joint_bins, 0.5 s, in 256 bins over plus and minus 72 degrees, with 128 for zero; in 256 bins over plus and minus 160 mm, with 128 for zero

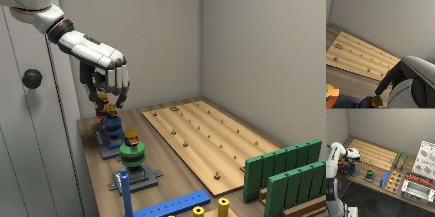R joints -4 -13 130 -54 51 60, 515 -51 988, 1 0 -100, 72 -70 1, 14, tips 17 41 177, 27 91 179, 10 63 100, -14 58 89, -31 58 79. Torso joints 453. Camera 155 -610 1228, 65 66 -38, 69 -72 -5

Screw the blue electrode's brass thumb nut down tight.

128 128 128 128 128 128 0 129 141 128 131 114 126 128 128 128 128 128 128 128 128 128 128
